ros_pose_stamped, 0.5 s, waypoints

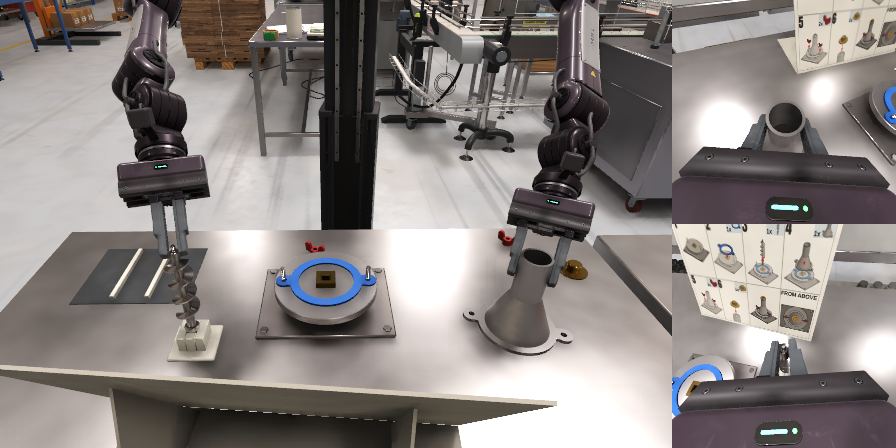R 655 -140 962, 70 33 -63, 43 -90 0, 12. L 543 355 892, 73 -26 -63, -33 -94 0, 45. Base. Camera 1079 142 1296, -83 -13 -54, -15 99 0
right_pose: {position: {x: 0.6550, y: -0.1400, z: 0.9624}, orientation: {x: -0.881, y: -0.196, z: -0.420, w: 0.095}}
right_gripper: {position: 0.0122}
left_pose: {position: {x: 0.5434, y: 0.3549, z: 0.8919}, orientation: {x: 0.889, y: -0.153, z: 0.425, w: 0.072}}
left_gripper: {position: 0.0451}
base: {forward: 0.0000, left: 0.0000, turn_left: 0.000}

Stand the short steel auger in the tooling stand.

right_pose: {position: {x: 0.6553, y: -0.1406, z: 0.9766}, orientation: {x: -0.881, y: -0.196, z: -0.420, w: 0.096}}
right_gripper: {position: 0.0000}
left_pose: {position: {x: 0.5443, y: 0.3551, z: 0.9084}, orientation: {x: 0.889, y: -0.153, z: 0.425, w: 0.073}}
left_gripper: {position: 0.0352}
